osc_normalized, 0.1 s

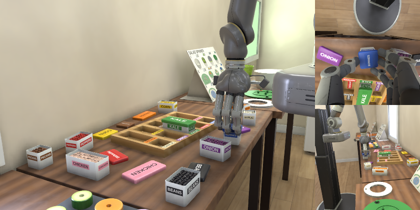R 364 -48 932, -1 4 -100, -24 97 4, 49, tips 0 -33 174, 30 36 178, 0 39 178, -30 20 175. Base. Camera -97 770 1220, 67 -70 -24, -72 -69 -2

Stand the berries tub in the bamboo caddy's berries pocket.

[0.043, -0.028, 0.106, 0.003, 0.001, -0.008, 0.55, 0.000, 0.000, 0.000, 0.000, 0.000, 0.000, 0.000, 0.000, 0.000, 0.000, 0.000, 0.000, 0.000, 0.000, 0.000]
